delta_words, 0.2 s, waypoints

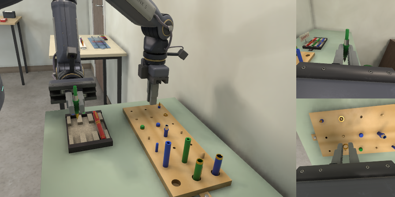R 31 304 636, 0 100 0, 35 0 -94, 13. L -144 239 438, 35 0 -93, -93 1 -35, 10. Base. Camera 374, 3 43 90, 100 -6 0

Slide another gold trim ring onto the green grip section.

R left 14 up 41 near 27 tipaway 0 close 13 L right 0 close 10 B500500500
